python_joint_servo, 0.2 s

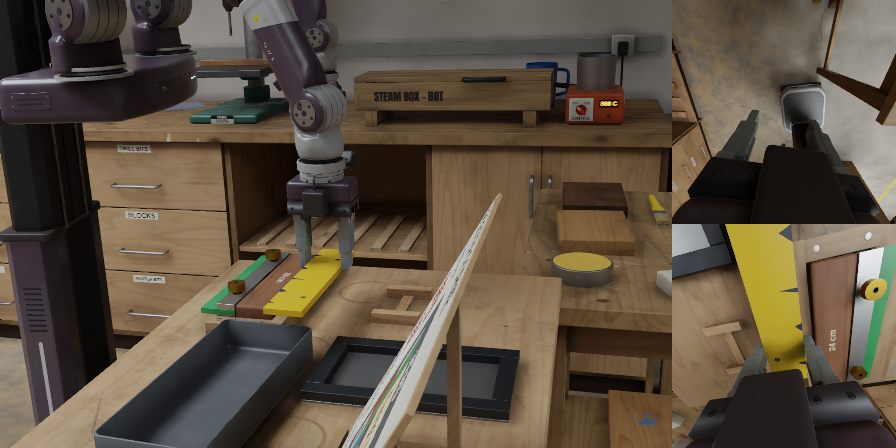R joints 26 54 32 65 1 30 74, 471 -383 83, 0 1 -100, -98 18 1, 53. L joints -10 29 36 99 1 16 -8, 401 130 152, 0 0 -100, -29 -96 0, 68. Torso joints 890. Base. Camera 647 -1530 478, -13 95 -28, 99 12 -5
right.servo_j([0.447, 0.937, 0.550, 1.136, 0.020, 0.526, 1.286])
right.gripper.move(0.053)
left.servo_j([-0.166, 0.513, 0.625, 1.726, 0.011, 0.277, -0.136])
left.gripper.move(0.068)
torso.move(0.890)
base.move(0.000, 0.000, 0.000)

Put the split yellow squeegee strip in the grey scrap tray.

right.servo_j([0.559, 0.972, 0.525, 1.096, -0.001, 0.554, 1.198])
right.gripper.move(0.044)
left.servo_j([-0.166, 0.513, 0.625, 1.726, 0.009, 0.277, -0.133])
